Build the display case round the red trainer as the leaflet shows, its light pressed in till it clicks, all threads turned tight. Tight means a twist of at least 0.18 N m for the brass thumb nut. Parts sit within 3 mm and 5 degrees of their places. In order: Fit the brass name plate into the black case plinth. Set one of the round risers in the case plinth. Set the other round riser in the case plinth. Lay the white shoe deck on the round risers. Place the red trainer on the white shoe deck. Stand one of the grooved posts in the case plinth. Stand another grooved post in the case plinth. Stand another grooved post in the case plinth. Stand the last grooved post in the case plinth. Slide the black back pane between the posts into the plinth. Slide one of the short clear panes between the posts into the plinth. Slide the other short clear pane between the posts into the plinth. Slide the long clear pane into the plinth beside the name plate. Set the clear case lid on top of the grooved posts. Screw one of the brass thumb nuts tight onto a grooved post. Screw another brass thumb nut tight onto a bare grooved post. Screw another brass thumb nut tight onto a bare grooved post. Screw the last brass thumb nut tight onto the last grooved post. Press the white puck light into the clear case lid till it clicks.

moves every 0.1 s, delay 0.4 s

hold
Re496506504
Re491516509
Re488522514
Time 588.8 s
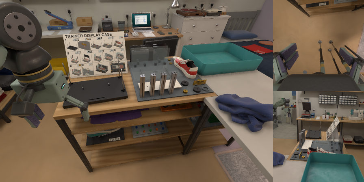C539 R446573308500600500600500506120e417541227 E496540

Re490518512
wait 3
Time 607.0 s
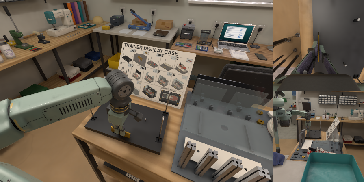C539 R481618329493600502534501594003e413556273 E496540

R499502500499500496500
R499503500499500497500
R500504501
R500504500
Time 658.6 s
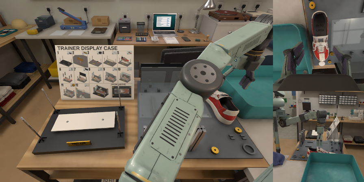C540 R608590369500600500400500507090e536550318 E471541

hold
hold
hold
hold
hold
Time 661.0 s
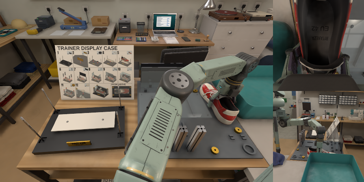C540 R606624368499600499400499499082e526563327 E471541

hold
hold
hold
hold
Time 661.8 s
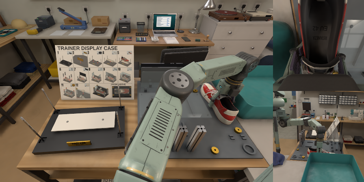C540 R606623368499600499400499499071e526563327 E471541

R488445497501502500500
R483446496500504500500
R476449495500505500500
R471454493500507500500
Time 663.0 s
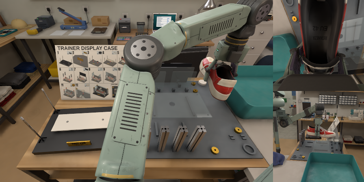C540 R579577362499600500402499521071e502538326 E471541

R445499492500513500500
R445499492499514500500
R444499492499514501500
R445499491500513501500
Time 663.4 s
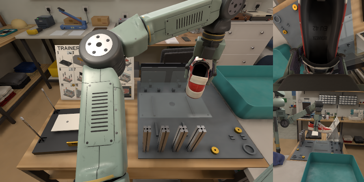C541 R556573358500600500408500540071e478535324 E471541

R444499491500514500500
R445499492500514500500
R444500492500514500500
R445500492500513500500
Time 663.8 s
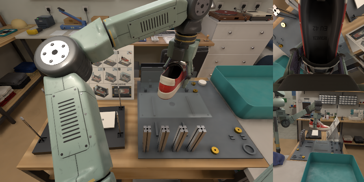C541 R533573354499600500418499557071e457536319 E471541

R445499492499513500500e462506468
R444499492499514500500e465505466
R445499491500514500500e467502462
R445499491500513500500e470502461
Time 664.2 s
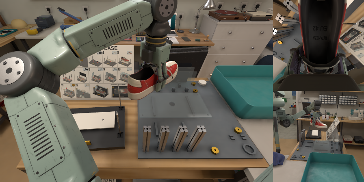C541 R509573351499600500432499573071e437541309 E471541

R446498492500513500500e474499459
R445499492500513500500e477501459
R445499492501513500500e481499459
R445499492501514500500e483500460
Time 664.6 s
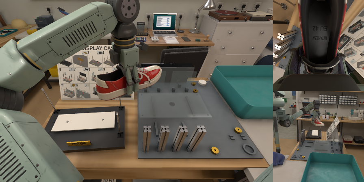C541 R486573347500600500448500585071e422544295 E471541

R445500492500514500500e487498461
R447503492500513500500e490500465
R450511492500512501500e491502467
R453521492500511501500e491506469
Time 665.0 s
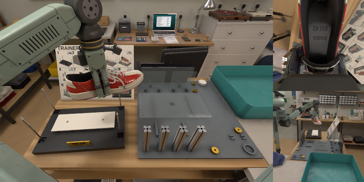C540 R459573343500600500469500595071e411545274 E471541

R464534494500509500500e490516477
R476544497500506500500e492515482
R488552499500503500500e494511485
R496552499e495513491
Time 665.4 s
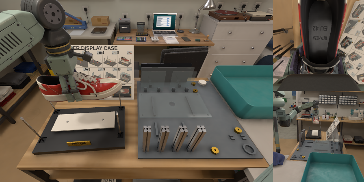C540 R440577340500600500485500599071e407545263 E471541

R500547499
R500538500
R501526500
R501515500
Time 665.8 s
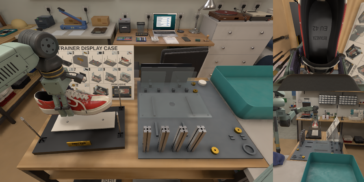C540 R431597338499600499492501600071e404551254 E471541

R501507500
hold
hold
hold
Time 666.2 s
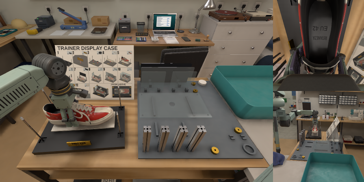C540 R431612338499600499492501600071e402557253 E471541

R500498500
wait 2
R500499500
R500501500
R500503501
R500504501
R500503501
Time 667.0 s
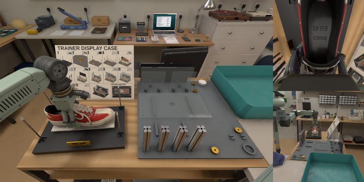C540 R431613338499600499492500600071e402558253 E471541

R501501500
hold
hold
hold
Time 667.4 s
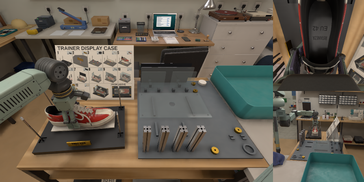C541 R431615338499600499492501600071e402559253 E471541

R500500500500500500515
hold
hold
hold
hold
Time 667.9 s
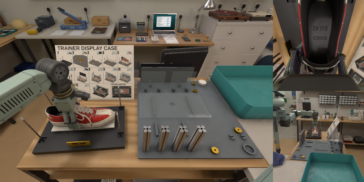C540 R431615338499600499492500600071e402559253 E471541

hold
R500497500
R500486500
R500474500
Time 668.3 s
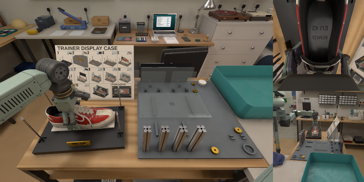C540 R431615338499600499492500600086e402559254 E471541

R500462499
R500454499
R500449500
R501449501
R502457501
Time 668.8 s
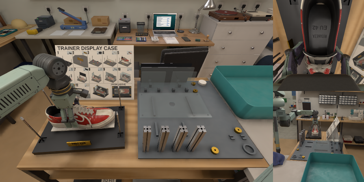C540 R431607338499600500492500600086e403555253 E471541

R502467502500500499500
hold
R501498501
hold
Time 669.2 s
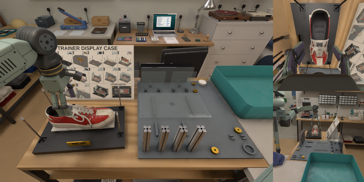C540 R431589339499600500492500600086e405547254 E471541

R500502500
hold
hold
hold
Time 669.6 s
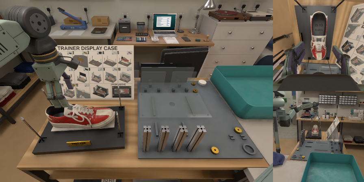C540 R432581339500600500492500600086e407544256 E471541

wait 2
R499511500
R497524499500500501500
R496536499
R497541499
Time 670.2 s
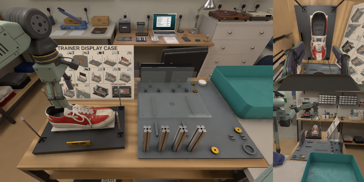C540 R432581339500600500492500600086e407544255 E471541

R498541499
R499540500
R500539501
R500535501
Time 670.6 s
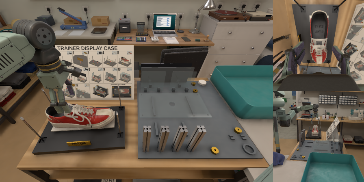C540 R431590339499600500492500600086e405548255 E471541

R500527500
R500516500
R500507499
hold
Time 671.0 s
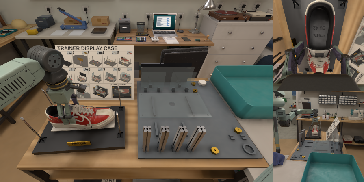C540 R430609339499600500492500600086e402558254 E471541

hold
R500500501500499500472
hold
R500500500
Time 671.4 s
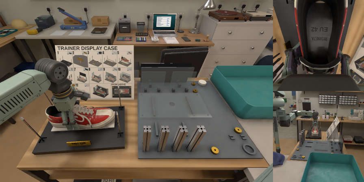C540 R430615339499600500492500600086e401560253 E471541

hold
hold
hold
hold
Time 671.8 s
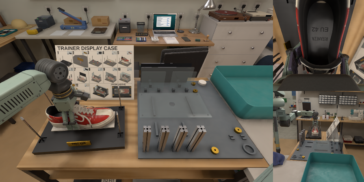C540 R430616339499600499491500600081e401560254 E471541

hold
hold
hold
R500499500
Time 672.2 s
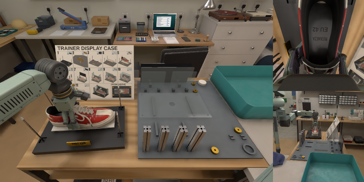C540 R430615339499600500491500600073e401560254 E471541

R500497500
hold
hold
hold
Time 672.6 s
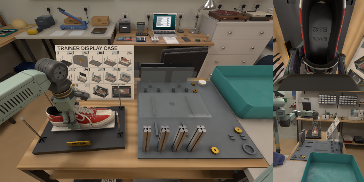C540 R430615339499600500491500600071e401560254 E471541

R502497500501501500500
R503496499
R502497499500501500500
hold
R500498500
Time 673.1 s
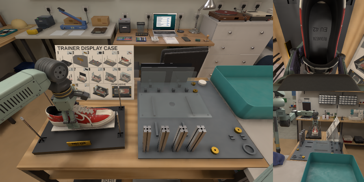C540 R430615339499600500492500600071e402559253 E471541

R500497500500500499500
hold
R500499500
R500501500
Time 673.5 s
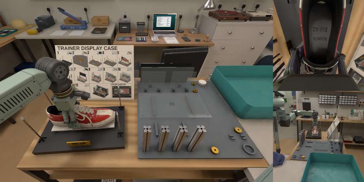C540 R431614338499600500493500600070e402559253 E471541

hold
R500502500
R500502500
hold
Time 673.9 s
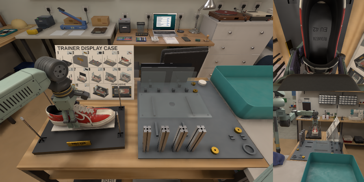C540 R431614338499600500493500600070e402559253 E471541

hold
hold
R501500500500500500515
hold
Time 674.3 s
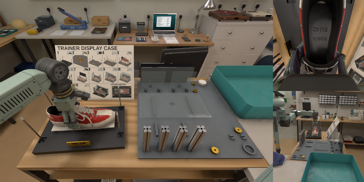C540 R431615338499600500493500600070e401560253 E471541

hold
hold
hold
hold
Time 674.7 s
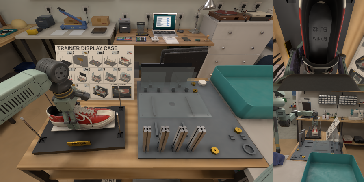C540 R431615339499600500493500600074e401560254 E471541

R500494500
R500483500
R500470499
R499459499
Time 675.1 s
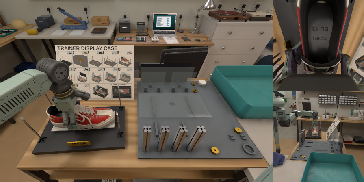C540 R431615339499600500493500600086e401560254 E471541

R500452500
R501449501
R501452501
R501459501
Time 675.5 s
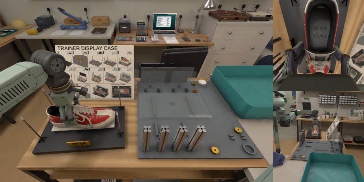C540 R431603338499600500493500600086e403554253 E471541

R502473502500500499500
R502491502
R501502501
hold
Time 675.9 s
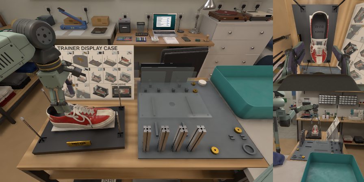C540 R431585339499600500493500600086e405547255 E471541

hold
hold
hold
hold
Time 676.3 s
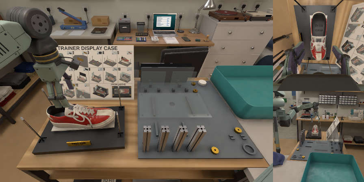C540 R432581339500600500493500600086e406544256 E471541

hold
R507494497
R517489493500501500460
R531491488500501500460
R542497484500501500460
R548500481500501500464
R551500480500501500500e506487501
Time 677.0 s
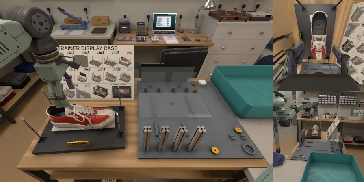C540 R435579338500600500493500600085e407543255 E471541

R551500480e508485504
R552500480499502499500e505494513
R552500480e503502521
R551500480500502499500e505500524
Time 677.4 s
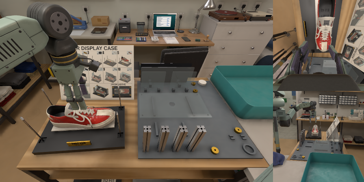C540 R455578331499600501495499600054e409538255 E471541

R551500480e507500530
R552500480499501499500e510498534
R552501480499501499500e514500541
R550502481499502499500e516503545
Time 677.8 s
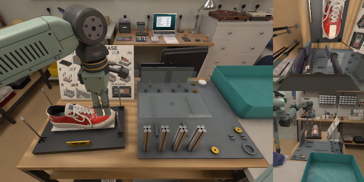C541 R476578322499600501497499600043e411536262 E471541

R542509484e515507542
R531516488e512505529
R518517493e507507518
R506513498e501510511
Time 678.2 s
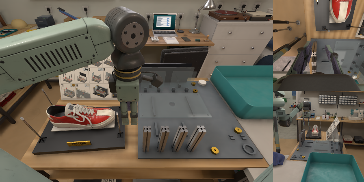C540 R495578315499600501498499600044e415535273 E471541

R501508500e499509507
hold
hold
hold
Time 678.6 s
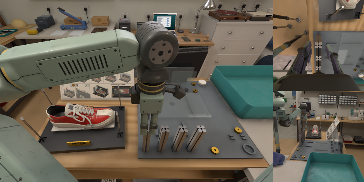C540 R506585311500600500499500600044e420538288 E471541

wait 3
R500510500500500500492
R501521501
R501530501
R501535501
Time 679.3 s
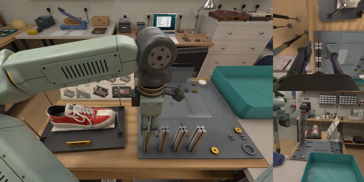C540 R506586311500600500499500600044e420539288 E471541

R500534500
R500531500
R500521500
R500513500
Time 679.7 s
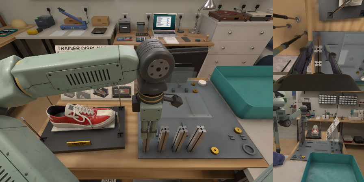C540 R507595311500600500499500600035e419543290 E471541

R500506500
hold
hold
R500500500500500501476
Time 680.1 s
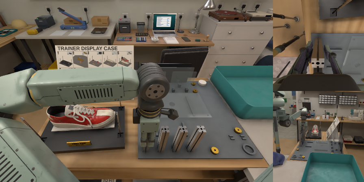C540 R507606311500600500500500600036e418546291 E471541

hold
hold
hold
hold
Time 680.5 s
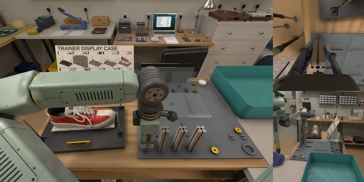C540 R507608311500600500499500600034e419546292 E471541

hold
hold
hold
hold
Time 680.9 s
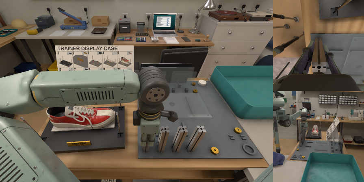C540 R507608311499600500499500600023e419546292 E471541

hold
R499488500
R499474500
R498461500
R497453501
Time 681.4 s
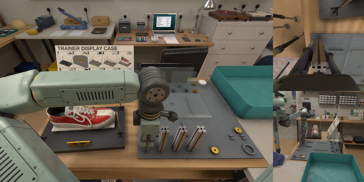C540 R507608311499600500499500600023e419546292 E471541

R493449503
R487447505500500500500
R480450508
R473454511
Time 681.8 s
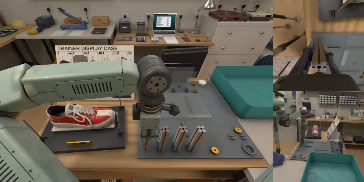C540 R506598311499600500499500600023e419543290 E471541

R466461514500499500500
R460467516
R455476518e490502479
R452483519500499501500e490496471
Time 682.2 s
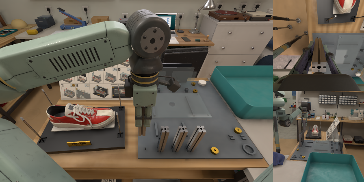C540 R500574314500600500500500600023e418538283 E471541

R450489520e492491466
R449494520e492498473
R448498521501499501500e494500477
R447500522e495500480
